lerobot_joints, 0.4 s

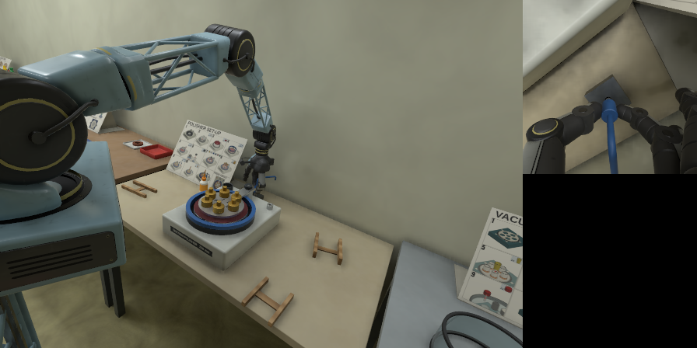R joints -30 70 5 65 -6 43 -42, 773 458 63, 2 2 -100, 21 98 3, 15, tips 0 -21 175, 30 99 174, 0 17 177, -30 101 174. Torso joints 647. Base. Camera 162 -456 630, 52 75 -41, 85 -51 13
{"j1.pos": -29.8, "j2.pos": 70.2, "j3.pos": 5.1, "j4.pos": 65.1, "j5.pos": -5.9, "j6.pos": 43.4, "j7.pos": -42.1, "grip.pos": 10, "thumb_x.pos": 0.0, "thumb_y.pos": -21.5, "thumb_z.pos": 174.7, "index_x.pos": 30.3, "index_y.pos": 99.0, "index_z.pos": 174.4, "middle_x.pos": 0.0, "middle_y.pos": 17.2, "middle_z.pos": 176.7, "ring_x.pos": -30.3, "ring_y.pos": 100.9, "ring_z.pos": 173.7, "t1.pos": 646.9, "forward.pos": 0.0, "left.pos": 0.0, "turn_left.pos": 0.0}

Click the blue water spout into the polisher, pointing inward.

{"j1.pos": -30.2, "j2.pos": 66.4, "j3.pos": 2.7, "j4.pos": 69.6, "j5.pos": -3.1, "j6.pos": 42.4, "j7.pos": -33.4, "grip.pos": 0, "thumb_x.pos": 0.0, "thumb_y.pos": -1.8, "thumb_z.pos": 166.3, "index_x.pos": 30.3, "index_y.pos": 94.9, "index_z.pos": 175.6, "middle_x.pos": 0.0, "middle_y.pos": -12.8, "middle_z.pos": 162.4, "ring_x.pos": -30.3, "ring_y.pos": 95.3, "ring_z.pos": 176.3, "t1.pos": 646.9, "forward.pos": 0.0, "left.pos": 0.0, "turn_left.pos": 0.0}
